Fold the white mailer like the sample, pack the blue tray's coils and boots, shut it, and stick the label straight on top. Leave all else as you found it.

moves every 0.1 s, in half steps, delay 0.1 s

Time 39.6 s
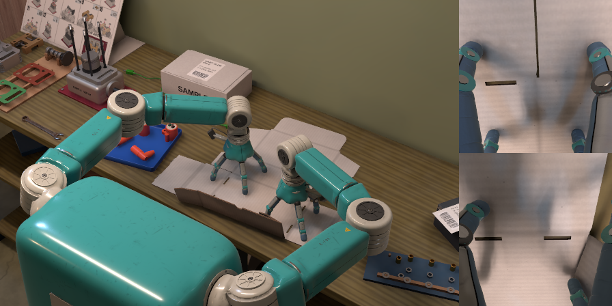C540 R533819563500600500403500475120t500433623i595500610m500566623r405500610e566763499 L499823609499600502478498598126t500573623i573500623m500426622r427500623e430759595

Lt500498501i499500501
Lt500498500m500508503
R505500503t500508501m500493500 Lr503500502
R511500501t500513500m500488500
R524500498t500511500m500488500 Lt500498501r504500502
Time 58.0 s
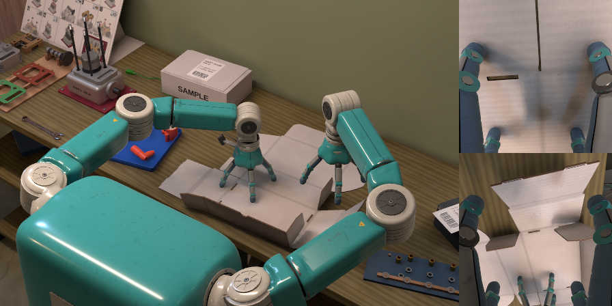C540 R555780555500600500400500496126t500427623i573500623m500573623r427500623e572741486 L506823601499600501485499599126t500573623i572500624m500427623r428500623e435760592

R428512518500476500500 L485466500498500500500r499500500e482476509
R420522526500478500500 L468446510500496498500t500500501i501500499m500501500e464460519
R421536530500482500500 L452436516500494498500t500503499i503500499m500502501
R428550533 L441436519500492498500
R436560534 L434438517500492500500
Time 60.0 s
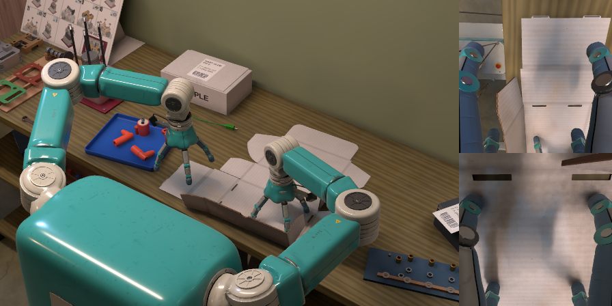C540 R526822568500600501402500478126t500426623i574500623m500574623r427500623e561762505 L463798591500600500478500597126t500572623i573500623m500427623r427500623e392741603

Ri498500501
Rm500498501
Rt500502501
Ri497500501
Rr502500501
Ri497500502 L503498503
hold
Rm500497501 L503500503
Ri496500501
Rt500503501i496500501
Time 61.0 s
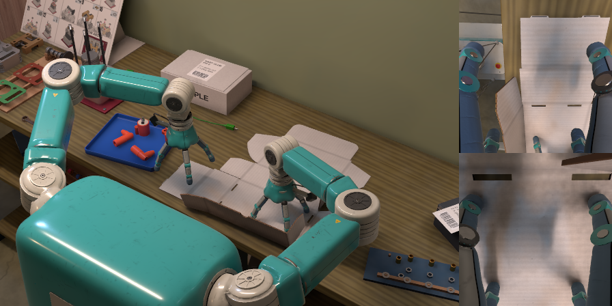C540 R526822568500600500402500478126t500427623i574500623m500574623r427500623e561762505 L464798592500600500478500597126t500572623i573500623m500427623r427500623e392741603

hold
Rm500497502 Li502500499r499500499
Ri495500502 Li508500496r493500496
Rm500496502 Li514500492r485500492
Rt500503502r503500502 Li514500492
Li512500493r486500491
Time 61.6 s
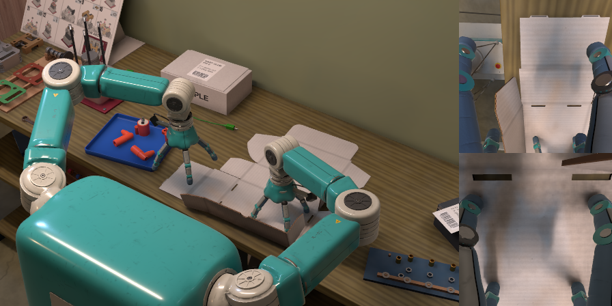C540 R526822568500600501402500478126t500427623i574500623m500573623r427500623e561762505 L464798592500600500478500597126t500572623i584500617m500427623r415500617e392741603

Rt500504502 Li510500493r490500493
R501524498i494500502 Li508500493r492500494
Rt500504501 Li504500496
Ri494500503m500496502
Rr503500501 L498498499
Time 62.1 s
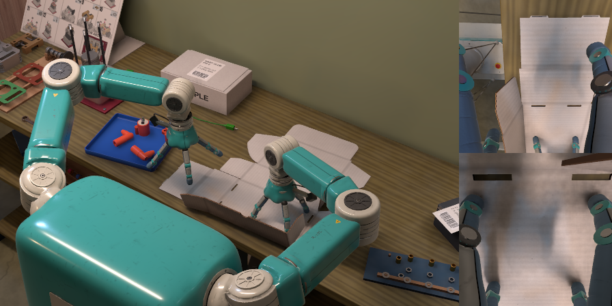C540 R526822568500600501402500478126t500427623i574500623m500574623r427500624e561762504 L464798592500600500478500597126t500572623i592500612m500427623r405500609e392741603

Rm500495502 L494500493500500502500r499500499
L491502488501500504500
Ri493500502 L485506483503498505500
L479510483503498505500
Rr503500500 L477510481504500507500
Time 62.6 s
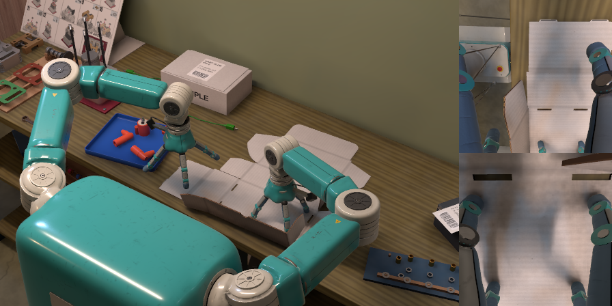C540 R526822568500600501402500478126t500427623i574500623m500573623r427500623e561762505 L460799588497600502477497597126t500572623i592500612m500427623r404500609e391741603

L480510484504500507500
Rt500504502i493500503r503500501 L485510489503500505500
L488508495501500504500
Rt500505502m500494502
Ri493500503
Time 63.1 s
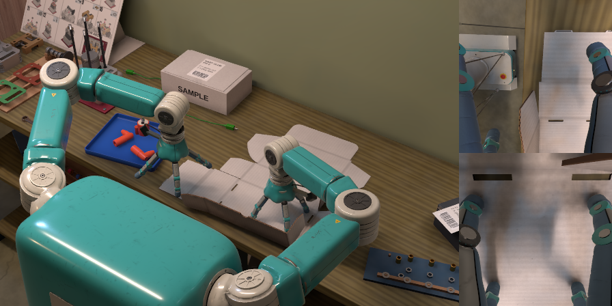C540 R526822568500600501402500478126t500427623i573500623m500573623r427500623e561762505 L456801585493600504477494597126t500572623i592500612m500427623r404500608e391741603

Ri492500503
Rm500494502
L502508501
L502524500500500502500
Rt500505501 L502544501500498502500
L503564503
L510564514
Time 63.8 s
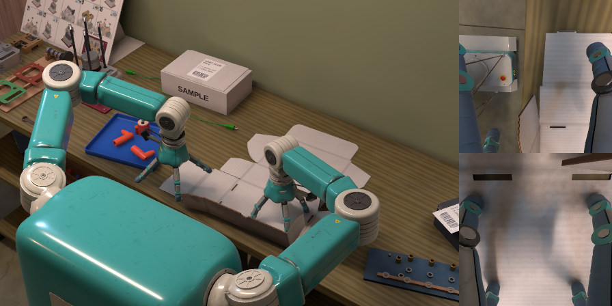C540 R526822568500600500402500478126t500427623i573500623m500573623r427500623e561762505 L456808585492600505476494597126t500572623i592500612m500427623r404500608e392746604

Rm500493503 L519548528e516526504
Rt500505502 L527530541500500498500e515518502
Rr503500502 L533516549497500495500e511512503
Ri491500503 L537510550496500491500
Rr504500502 L543504547496500491500
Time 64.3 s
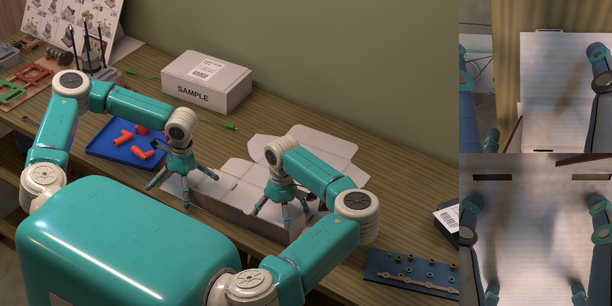C540 R526822568500600500402500478126t500427623i573500623m500573623r427500623e561762505 L462819595494600503476496597126t500572623i592500612m500427623r404500608e396751605

L544504534496500493500
L547502515497500495500
L550500494497498497500
Rm500493502 L554500476
L554500470
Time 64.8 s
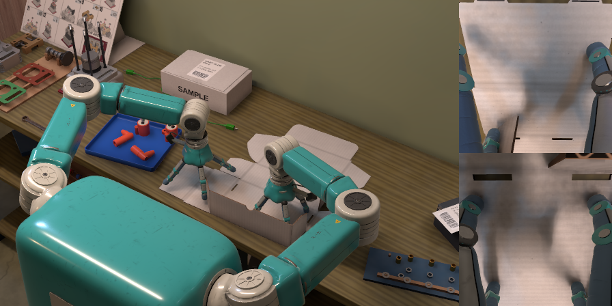C540 R526822568500600501402500478126t500427623i573500623m500573623r427500623e561762505 L475820599500600500476500597126t500572623i592500612m500429624r404500608e405754604

Rt500505503i490500503 L552500468
L544498470
Rr504500501 L538498470m500497499e538498488
Rm500493503 L532500469m500496499e534498489
Re500508500 L526500471e526496489
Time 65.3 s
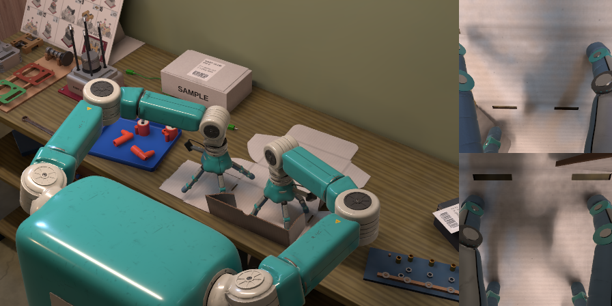C540 R526822568500600501402500478126t500427624i573500623m500573623r427500623e561762505 L487819590500600500476500597126t500572623i592500612m500430624r404500608e417755601

Rt500505501 L519498477m500496499
L513498484
Rm500492503 L508502490m500497499
L503500497
Lm500499499
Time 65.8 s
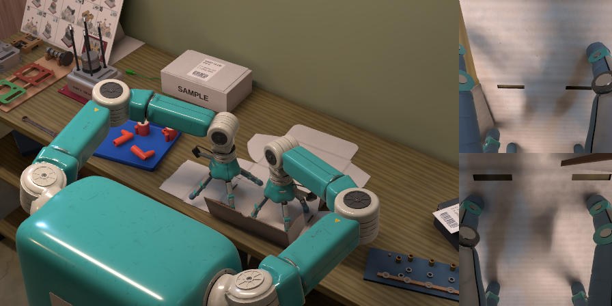C540 R526822568500600500402500478126t500427623i572500623m500573623r427500623e561761505 L491820585500600500476500597126t500572623i592500612m500426623r404500608e421754599

hold
Rr504500502
L499500504t500492500i504500496m500509500
L494500510t500488500m500513500
Ri491500504 L484500520t500489500m500512500
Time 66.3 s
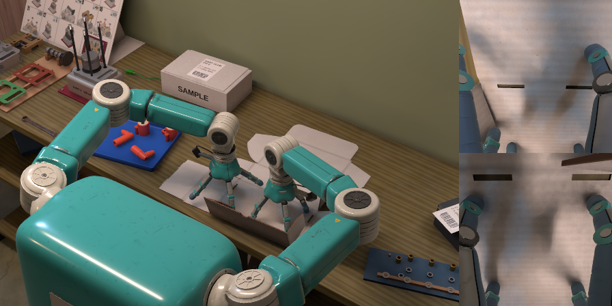C540 R526822568500600500402500478126t500427623i572500623m500573623r427500623e561761505 L490820586500600500476500597117t500565624i592500612m500435624r404500608e420754600

L472498530t500492499m500510499
L460496539t500494500m500511500
Rm500492503 L446490549t500495500m500511500
L441478552t500494500m500512500
L440460548t500493500m500512497
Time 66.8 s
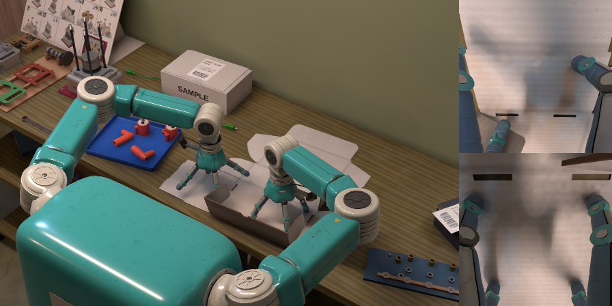C540 R526822568500600500402500478126t500428623i572500624m500573623r427500623e561761505 L478817597500600500476500597089t500554623i592500612m500452623r404500608e407753603

Ri492500503e500514500 L447442544t500492500m500512494e441464504
Rt500504502 L459428541t500492500m500513490
L471430532500494500500t500492499m500511491
L482442525500486500500t500493496m500504495
Ri492500502 L488462517500480500500t500491493m500503497
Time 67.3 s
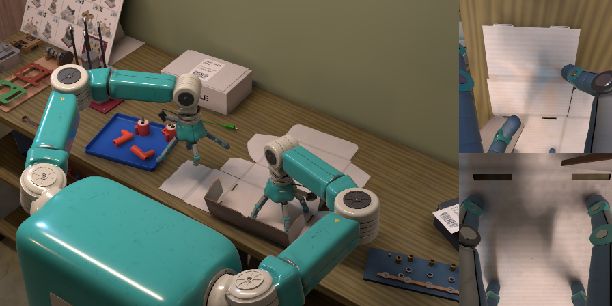C540 R526822568500600500402500478126t500428624i573500624m500573623r427500623e561761505 L467801606501600500471500596058t500541622i592500612m500469612r404500608e395744604

L492482510500472502500t500489490
Rt500504501 L497496505500468502500t500489493m500503498
L499504502498470500500t500489497i502500498m500514493r503500503
L499506502498478500500t500502501i504500496m500501500r500500499
L500504500500484500500t500502498m500497502
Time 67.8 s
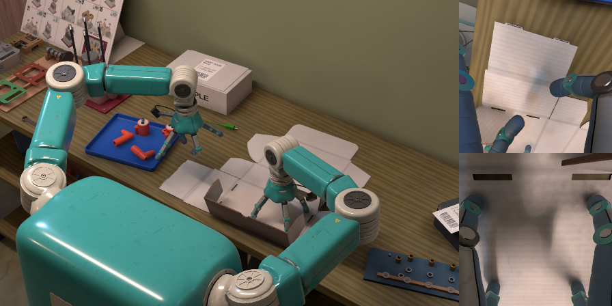C540 R526822568500600500402500478126t500427623i573500623m500573623r427500623e561761505 L466799607500600499448501585036t500527614i592500612m500478608r405500609e394744603

L502502500500490500500t500502497r499500499
L500500502t500495498i503500498m500507497r499500500
Lt500501501i504500496m500499500r498500498
Ri492500503 Lt500501500i503500497r498500498
Lt500501500m500495502
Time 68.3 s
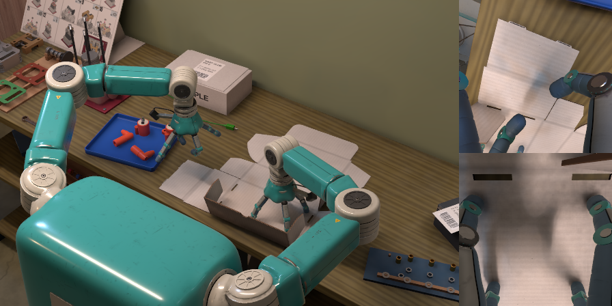C540 R526822568500600501402500478126t500427623i573500623m500573623r427500623e561761505 L466799607500600500444500583041t500529612i595500610m500474610r405500609e394744603

L505502503500498500500
L514504507500494500500i501500499
L526510514498488499500e520502499
L538514521497482497500
L550518529497476497500
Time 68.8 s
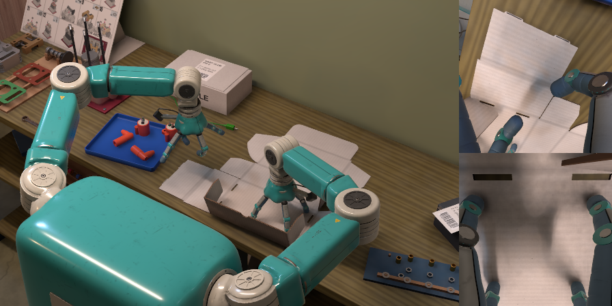C540 R526822568500600500402500478126t500427623i573500623m500573623r427500623e561761505 L471801610502600499437502578043t500529612i596500608m500472611r404500609e398744603

L564526533495470495500
L566536535495470495500
Rr505500501 L564544531495474497500
L551546524497480497500
L539542517499486496500
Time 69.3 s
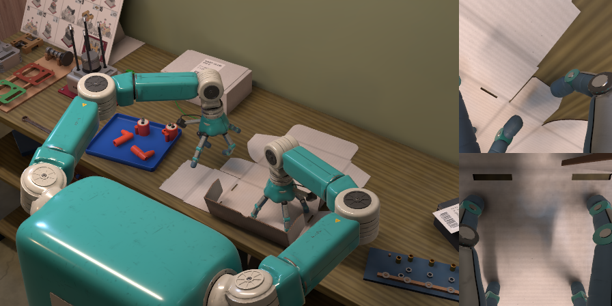C540 R526822568500600500402500478126t500427623i573500623m500573623r427500623e561761505 L487811618506600495421507560043t500529612i596500608m500472611r404500609e414753601

L526536512500492498500
L518528508
Rr504500502 L509518504
L502508501
hold
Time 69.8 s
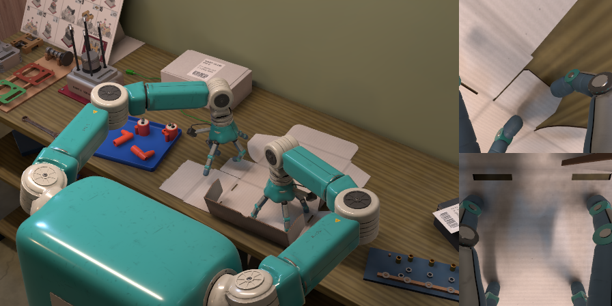C540 R526822568500600500402500478126t500427623i573500623m500573623r427500623e561761505 L491818620507600496419508557043t500529612i596500608m500472611r404500609e419757600

Rr504500502
hold
L502504500
Ri493500503 L506512499
R499526496 L508522498
L510530500500498500500e511510495
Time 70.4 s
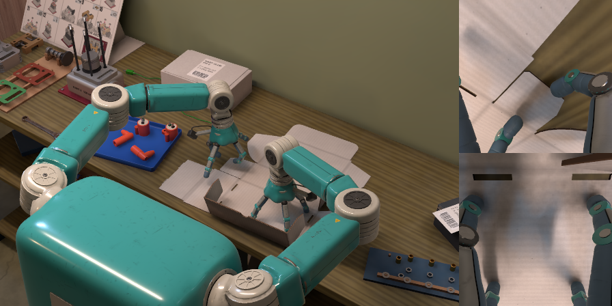C540 R526822568500600500402500478126t500427623i573500623m500573623r427500623e561761505 L492820619507600496419508558043t500529612i596500608m500472611r404500609e420759600

R501528496i493500503 L510530498
Rt500505502 L508522498
L506516499
Ri493500503 L509510496
L513506493
